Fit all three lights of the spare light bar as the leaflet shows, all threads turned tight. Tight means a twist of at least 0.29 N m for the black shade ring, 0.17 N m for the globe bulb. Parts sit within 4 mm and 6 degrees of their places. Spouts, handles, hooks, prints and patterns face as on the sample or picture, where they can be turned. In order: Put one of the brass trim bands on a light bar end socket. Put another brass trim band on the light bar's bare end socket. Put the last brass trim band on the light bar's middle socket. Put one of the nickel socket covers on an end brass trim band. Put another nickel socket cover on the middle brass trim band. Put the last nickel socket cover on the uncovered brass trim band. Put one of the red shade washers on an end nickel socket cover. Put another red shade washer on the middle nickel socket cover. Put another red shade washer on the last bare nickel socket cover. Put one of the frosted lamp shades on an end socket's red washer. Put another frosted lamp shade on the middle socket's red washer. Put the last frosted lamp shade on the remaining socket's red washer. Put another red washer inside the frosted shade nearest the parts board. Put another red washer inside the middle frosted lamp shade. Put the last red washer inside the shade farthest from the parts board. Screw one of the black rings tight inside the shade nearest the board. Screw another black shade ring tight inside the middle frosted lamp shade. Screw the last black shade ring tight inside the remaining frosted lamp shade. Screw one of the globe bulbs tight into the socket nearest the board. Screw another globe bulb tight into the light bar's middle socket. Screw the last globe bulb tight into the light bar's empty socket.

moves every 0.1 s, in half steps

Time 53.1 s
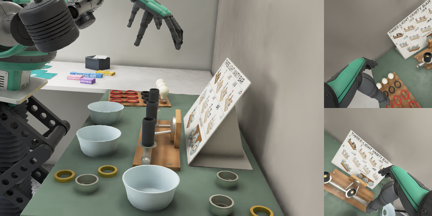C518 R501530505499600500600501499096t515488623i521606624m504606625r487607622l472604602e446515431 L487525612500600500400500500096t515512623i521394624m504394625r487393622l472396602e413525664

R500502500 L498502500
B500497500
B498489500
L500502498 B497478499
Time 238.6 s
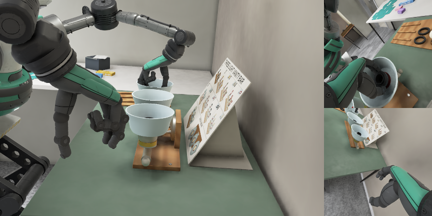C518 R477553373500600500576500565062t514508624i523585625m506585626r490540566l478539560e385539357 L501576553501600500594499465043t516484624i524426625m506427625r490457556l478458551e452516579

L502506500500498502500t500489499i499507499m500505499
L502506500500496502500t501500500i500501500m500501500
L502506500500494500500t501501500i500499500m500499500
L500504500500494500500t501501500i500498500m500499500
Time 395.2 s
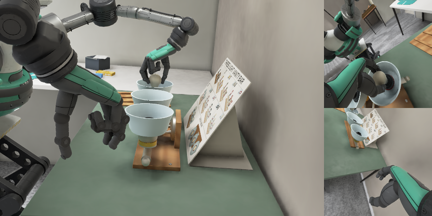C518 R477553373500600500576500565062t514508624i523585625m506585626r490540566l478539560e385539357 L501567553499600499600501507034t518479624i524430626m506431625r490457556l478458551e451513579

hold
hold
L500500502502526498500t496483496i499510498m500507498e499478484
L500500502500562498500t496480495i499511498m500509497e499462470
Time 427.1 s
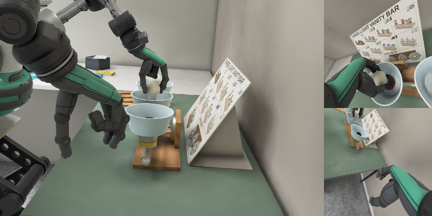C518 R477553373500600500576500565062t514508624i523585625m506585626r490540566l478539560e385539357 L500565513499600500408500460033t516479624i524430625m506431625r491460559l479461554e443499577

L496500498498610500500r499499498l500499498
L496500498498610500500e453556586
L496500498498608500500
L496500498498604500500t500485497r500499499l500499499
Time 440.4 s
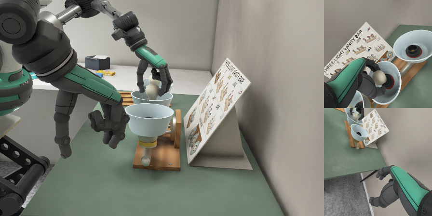C518 R477553373500600500576500565062t514508624i523585625m506585626r490540566l478539560e385539357 L500566513499600500402499521047t515484624i523422625m507422625r490459566l479461560e434507593

L500502498502390500500
L502502498502388500500
L500502498502388500500e548458398
L500502500502388502500
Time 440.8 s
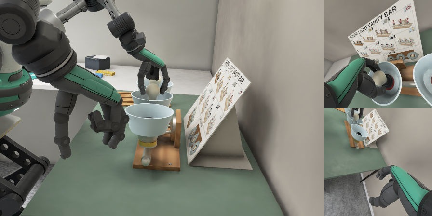C518 R477553373500600500576500565062t514508624i523585625m506585626r490540566l478539560e385539357 L500566513500600499416500446047t515484624i523422625m507422625r490459566l479461560e444499576

L498502500504386502500e540480398
L498504500502386502500e532486403
L498502498502388502500
L498500498502388502500
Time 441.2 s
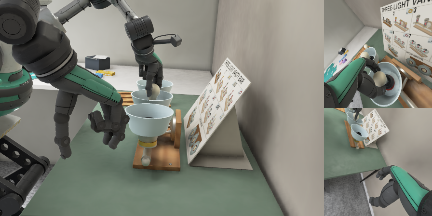C518 R477553373500600500576500565062t514508624i523585625m506585626r490540566l478539560e385539357 L500566513501600499481500402047t515484624i523422625m507422625r490459566l479461560e451497557

L498504500502392502500e528522445
L500502500500426500500
L500502500500468500500
hold
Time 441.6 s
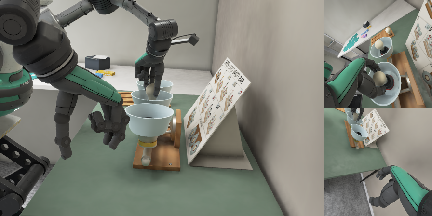C518 R477553373500600500576500565062t514508624i523585625m506585626r490540566l478539560e385539357 L500566513500600500534500406047t515484624i523422625m507422625r490459566l479461560e455500550

hold
L500502500500502500500t500498500i500501500m500502500
L500502500500504500500t500495500i500504500m500505500
L500502500500506500500t500495500
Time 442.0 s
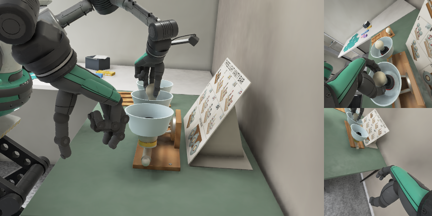C518 R477553373500600500576500565062t514508624i523585625m506585626r490540566l478539560e385539357 L500566513500600500533500406043t515483624i523424625m507425625r490459566l479461560e455500550

L500502500500508500500t500495500i500504500m500505500
L498502500500508500500t500501500i500504500m500505500
L498502502500508500500i500504500m500505500
L500502500500514500500t500499500i500499500m500501500
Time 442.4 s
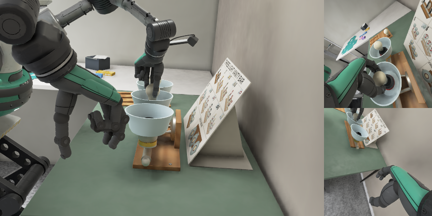C518 R477553373500600500576500565062t514508624i523585625m506585626r490540566l478539560e385539357 L500566513500600500528500404038t515482625i523428625m507430626r490459566l479461560e455500550

L500502500500526500500t500493499i500499500m500501499l500500499
L500502500498558500500t500490499i500502500m500503499r500500497l500500497
L500502500498590500500l501500497e472476545
L498500500498608500500t499494499m500504499r500500497
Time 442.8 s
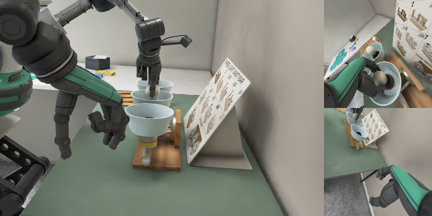C518 R477554373500600500576500565062t514508624i523585625m506585626r490540566l478539560e385539357 L500566513500600500489499401035t516479624i523428625m506429625r490460563l479461557e452497555

L498500502500610500500t499493499i500504499m500505498r500500497l501499497
L500502500500610500500t499492498m500506498e461496584
L498502498498610500500t499491498i499505499r500500497l500500498e462518598
L498500498498610500500t499489498m500506498r500499497l500500498
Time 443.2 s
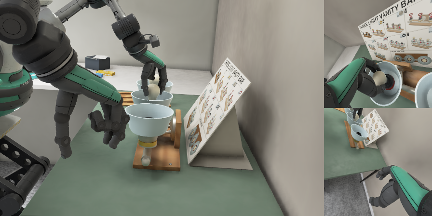C518 R477553373500600500576500565062t514508624i523585625m506585626r490540566l478539560e385539357 L500566513499600500422500438035t516478624i524428625m506429625r490460560l479460554e445497572

L498502500498610500500m500507498l500500498
L498500498498612498500i500506499r500499498l500499498
L496500498496610500500r500499498
L496500498496606500500e461556566
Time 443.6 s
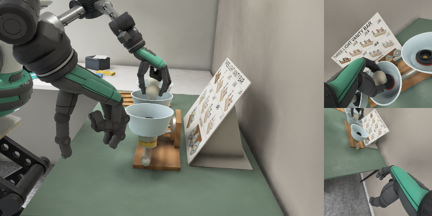C518 R477553373500600500576500565062t514508624i523585625m506585626r490540566l478539560e385539357 L500567513500600501401499512034t515478624i524428625m507429625r490458557l479460552e437509592

L496500498498602500500
L496500498498600500500m500509498r499499499l500499499
L498500498498598500500
L498500498496600502500e524556503
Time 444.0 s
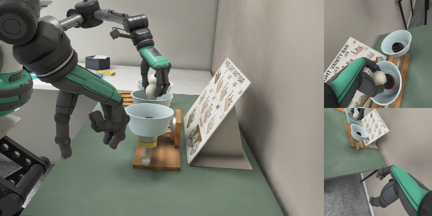C518 R477553373500600500576500565062t514508624i523585625m506585626r490540566l478539560e385539357 L500567513501600501433499575034t514478624i524428625m507429626r490458556l478459551e434519599

L498500500498604502500
L496502500498608502500
L496500498498612502500t502490498i499505499
L496500498498612502500
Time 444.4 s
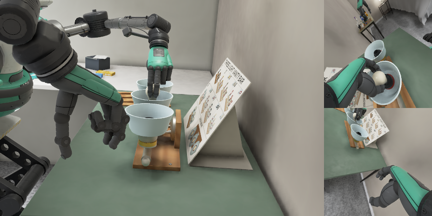C518 R477553373500600500576500565062t514508624i523585625m506585626r490540566l478539560e385539357 L500567513501600501503499600034t514478624i524429625m506429626r490457556l478459551e444528594

L496502500498612502500e567506427
L496500500500612502500
L496500500500612500500e559492412
L496502500500612500500
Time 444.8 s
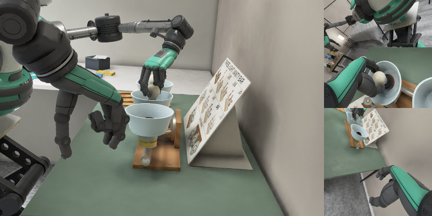C518 R477554373500600500576500565062t514508624i523585625m506585626r490540566l478539560e385539357 L500567513500600499573500568034t515479624i523430625m506430626r490457556l478459551e457529578

L496500500502610500500t502488498m500506498e541486412
L496502500502608500500e525450415
L496502500502600500500e507412418
Re502498502 L498500502502596500500e491400420
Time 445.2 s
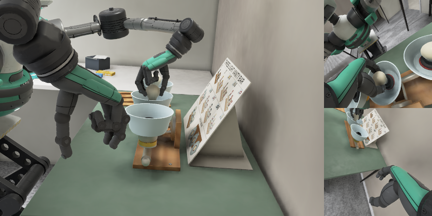C518 R477553373500600500576500565062t514508624i523585625m506585626r490540566l478539560e385539357 L500567512500600499600500499034t517480625i523430625m506431625r490457556l478459551e462520561

L498500504502600498500e485412427
L500500504502598500500t496487497i500503499m500504498e482438449
L500500504502562500500
L500500504500524500500t492489497i500505499
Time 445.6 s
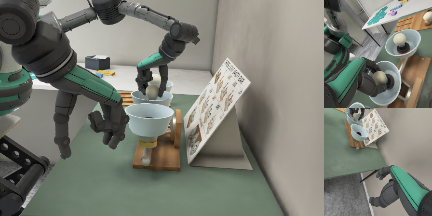C518 R477553373500600500576500565062t514508624i523585625m506585626r490540566l478539560e385539357 L500567512500600500581500442034t522479624i523429625m506431625r490457556l478459551e460508550

hold
Lt490489498
Lt494492499i500502500m500504499
L498500500502498500500t499498500i500501500m500501500
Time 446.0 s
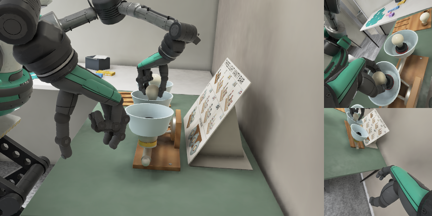C518 R477553373500600500576500565062t514508624i523585625m506585626r490540566l478539560e385539357 L500567513500600499581500441034t519479624i524430625m506431625r490457556l478459551e460508551

Lt502500500i500499500m500499500
L498500500500496500500t501501500i500498500
L498500500500494500500t500501500i500497500m500498500
L498502500500486500500t500502500i500497500m500498500
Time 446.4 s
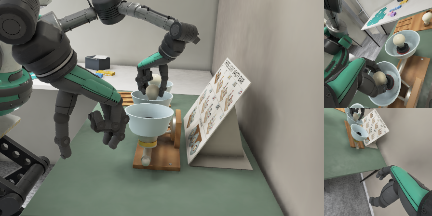C518 R477553373500600500576500565062t514508624i523585625m506585626r490540566l478539560e385539357 L500567513500600500582500443038t521481625i524428625m506429625r490457556l478459551e460508551

L500502500500472500500t500504500i500496500m500496500e496498504
L500502500500438498500
L500500500500406498500t498501500m500496500r500501502l500501501e502518540
L500502500500388500500t496500500i500499500m500497500r501503503l501503503
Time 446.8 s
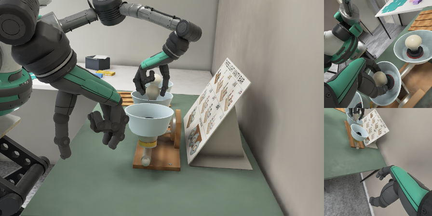C518 R477553373500600500576500565062t514508624i523585625m506585626r490540566l478539560e385539357 L500567513501600500598499481046t521485625i524424625m506425625r490458556l478459551e460510554

L500504502500384502500t496499500i500499500r500502506l501502505e487530583
L500502502500384500500t497499500r500501504e480538599
L498502502500386500500t498500500r500500503e468542609
L498500500498386500500r500500502l500500502e456538610
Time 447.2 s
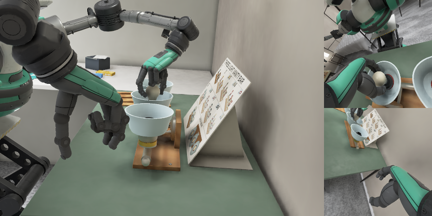C518 R477554373500600500576500565062t514508624i523585625m506585626r490540566l478539560e385539357 L500567513500600501581499559046t516484625i524423625m506423625r490460562l479461556e456517573

L500500500498384500500t499500500r500500502
L500502502500384500500r500500502l500500502
L500498500500384498500r500500502e425482575
L498500500500384498500r500500502l501500502
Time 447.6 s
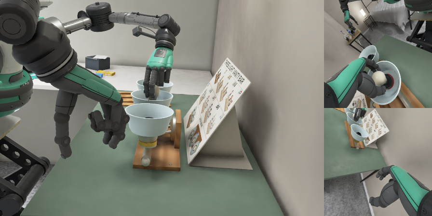C518 R477553373500600500576500565062t514508624i523585625m506585626r490540566l478539560e385539357 L500567513499600501512499599046t515484625i524423625m506423625r490460564l478461558e444519590

L498500500500386498500
L498502498500396498500e445460524
L500502498500404498500
L498502498500410498500
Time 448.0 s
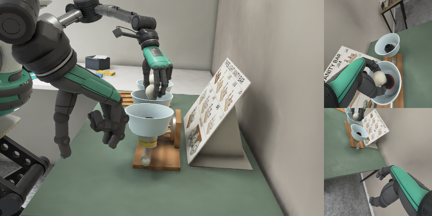C518 R477553373500600500576500565062t514508624i523585625m506585626r490540566l478539560e385539357 L500567513499600501440499580046t515484625i524423625m506423625r490460566l479461559e432511596

L498502498500412498500e490474492
L498502498500414500500e512494488
L500504500502404500500e531500479
L502502500502392500500e548490456
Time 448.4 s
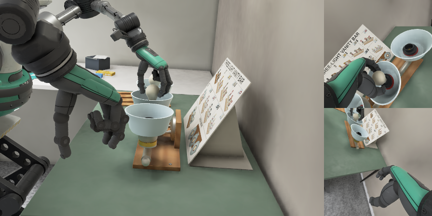C518 R477553373500600500576500565062t514508624i523585625m506585626r490540566l478539560e385539357 L500567513499600500404499529046t515484625i524423625m506423625r490460566l479461559e434508593

L502502498502384500500
L500502498502384500500
L500500500502384500500e550454398
L500502500502384500500
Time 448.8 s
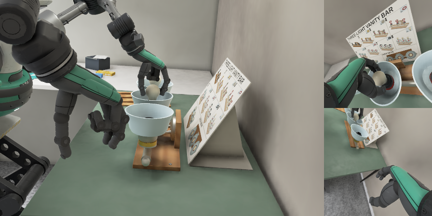C518 R477553373500600500576500565062t514508624i523585625m506585626r490540566l478539560e385539357 L500567513500600499414500450046t515484625i524423625m506423625r490460566l479461559e445502578

L500502500502384502500e540472392
L498504498502388502500
L498502498502424502500
hold
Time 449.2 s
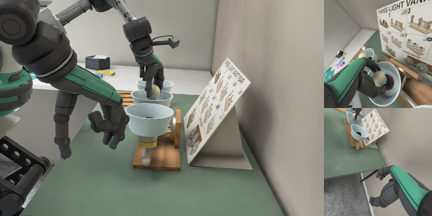C518 R477553373500600500576500565062t514508624i523585625m506585626r490540566l478539560e385539357 L500567513501600500465500406046t515484625i524423625m506423625r490460566l479461559e452499560

hold
hold
hold
hold
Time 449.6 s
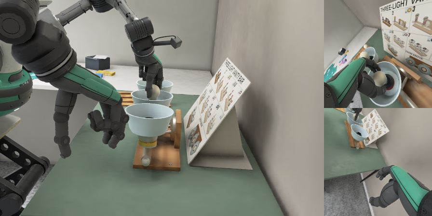C518 R477553373500600500576500565062t514508624i523585625m506585626r490540566l478539560e385539357 L500567513500600500471500404046t515484625i524423625m506423625r490460566l479461559e452499560

L498500502500502500500t500495500i500505500m501505500
L498500504500504500500e492490502
L498500502500504500500t500495500i500505500m500505500
L498500500500506500500t499500500i500504500m500505500
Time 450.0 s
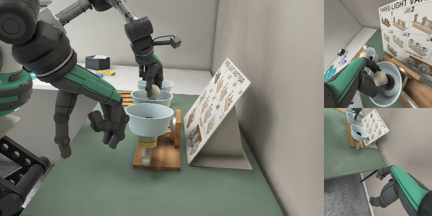C518 R477553373500600500576500565062t514508624i523585625m506585626r490540566l478539560e385539357 L500567513500600500469500405038t516481625i524428625m507428625r490460566l479461559e451498560

L500500500500506500500i500501500m500505500
L500502502500508500500t499499500m500501500
L500502500500516500500t500493499i500502500m500501499
L498502500500528500500t501488498i500504499m500503498r500500497l500500498
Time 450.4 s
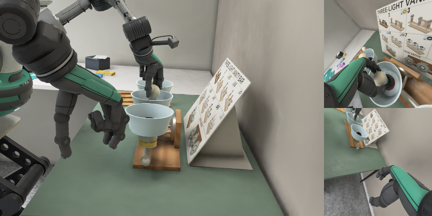C518 R477553373500600500576500565062t514508624i523585625m506585626r490540566l478539560e385539357 L500567513500600500462500407037t516481625i524428625m506430626r490460566l479461559e451498561

L500502500498560500500t501486497i499505499m500505498
L502502502498590500500t499488498i499506499r500500497l501500497e465502573
L502500502498608500500t497488498i499507499m500505499r500500497
L500500500500606498500t495488498r500500497l501499497e454522594
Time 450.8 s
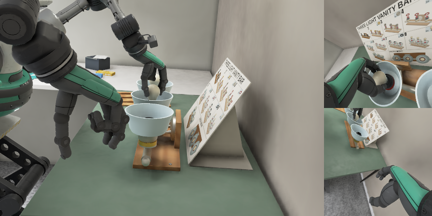C518 R477553373500600500576500565062t514508624i523585625m506585626r490540566l478539560e385539357 L500567513499600500419499442034t521479624i523429625m506431625r490460562l479461556e445500574

L498498500500570498500t492489498i500506499r500500497
Lt491489498r500500497l500500498
Lt490489497r500499497l500500498
hold
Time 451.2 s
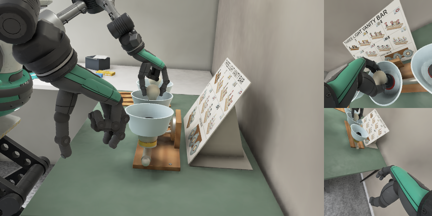C518 R477553373500600500576500565062t514508624i523585625m506585626r490540566l478539560e385539357 L500567513500600501405500469034t518478625i524428626m506431625r490460558l479460553e442502582

hold
Lr499499499l500499499
L500498500498514500500t496483496i499510498m501507498
L500500498498536500500t496480495i499512497m500509497r500499499l500499499
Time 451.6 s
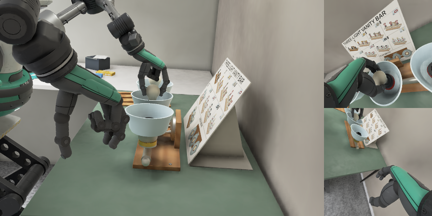C518 R477553373500600500576500565062t514508624i523585625m506585626r490540566l478539560e385539357 L500567514500600500403500474033t517478624i524429626m506431625r490459557l478459552e441503583

L500498498500540500500t496479494r500499499l500499499
L500498498500524500500
Lr500499499
hold
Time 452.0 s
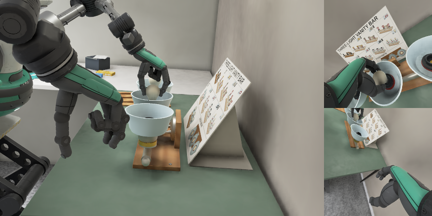C518 R477553373500600500576500565062t514508624i523585625m506585626r490540566l478539560e385539357 L500567514500600500401500488032t518478624i524429625m505432625r490458556l478458551e439505587

hold
L500498498498524500500t493479494m501508497
L500498498498542500500e477516533
L500498498500536498500
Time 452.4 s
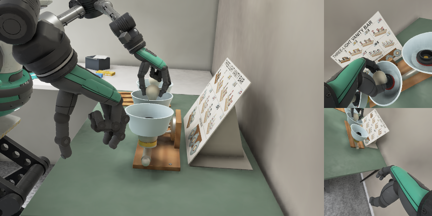C518 R477553373500600500576500565062t514508624i523585625m506585626r490540566l478539560e385539357 L500567513500600500400500505032t520478624i524429625m505432625r490457556l478458551e438507590

Lt490479494
hold
hold
L498498500498500500500t493490498i500505499m501504499
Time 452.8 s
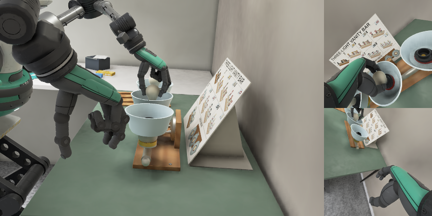C518 R477553373500600500576500565062t514508624i523585625m506585626r490540566l478539560e385539357 L500567513500600500400500507032t520478624i524429625m505432625r490457556l478458551e437508591

L498498500498498500500t501500500i500499500m500501500
Lt500501500m500499500
Lt500501500i500499500m500498500
Lt499502500i500498500
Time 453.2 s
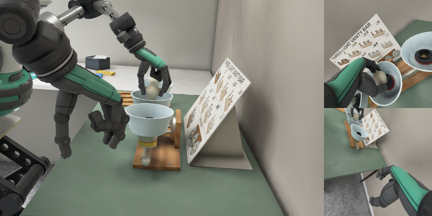C518 R477553373500600500576500565062t514508624i523585625m506585626r490540566l478539560e385539357 L500567513500600500400500506037t521480625i524427626m505429626r490457556l478458551e437508591

Lt499502500i500497500m500498499
Lt497506500i500494500m501492499r500500503l500501503
Lt496504500i500496500m501491499r500501504
Lm501494500r500502507l501502506
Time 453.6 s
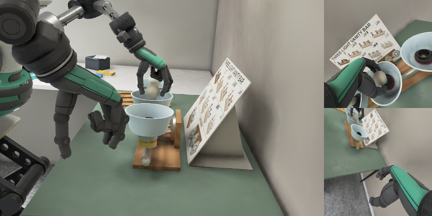C518 R477553373500600500576500565062t514508624i523585625m506585626r490540566l478539560e385539357 L500567513500600499400500507049t517485625i524422626m506421625r490458559l478460554e437508591

Lt497500500m501499500
Lr500500503l500500503
L498504502r500500502l500500502
Lr500500502
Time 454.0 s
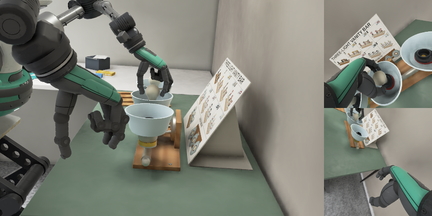C518 R477553373500600500576500565062t514508624i523585625m506585626r490540566l478539560e385539357 L500567513500600500400500507049t515485625i524422626m506421625r490459564l478461558e437508591

hold
L500502500r500500502l501500501
hold
L500490500t500505500i500494500m500495500
L500468500t500507500i500493500m500494500
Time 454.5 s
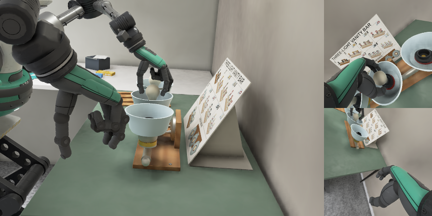C518 R477553373500600500576500565062t514508624i523585625m506585626r490540566l478539560e385539357 L500566513500600500400500507051t515486625i524420626m506420625r490459566l479461560e436508591

L502440508500498500500
L503418522
L506418548
L507440576
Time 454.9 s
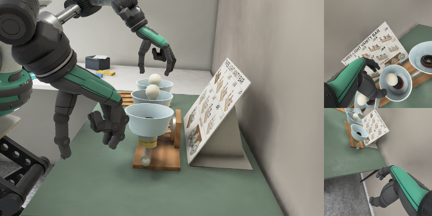C518 R477553373500600500576500565062t514508624i523585625m506585626r490540566l478539560e385539357 L501550520500600499400500506062t515492625i524415626m506415625r490459566l479461560e432507594

L508474598500498500500
L510504608
L510524608
L512532606502498500500
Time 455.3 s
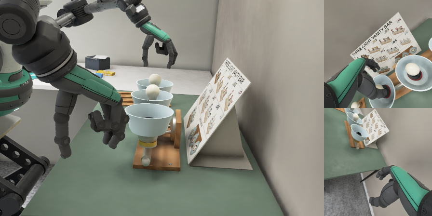C518 R477553373500600500576500565062t514508624i523585625m506585626r490540566l478539560e385539357 L503550539500600499400500505062t515492625i524415626m506415625r490459566l479461560e422517604

L510534606
L510534606
L510534606500498500500
L510534608
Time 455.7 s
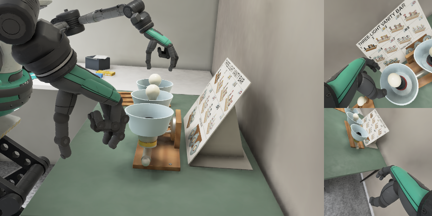C518 R477553373500600500576500565062t514508624i523585625m506585626r490540566l478539560e385539357 L505557564500600499400500503062t515492625i524415626m506415625r490459566l479461560e413529611

L510534606502498500500
L510534606502498500500
L510534606
L510534606500498500500
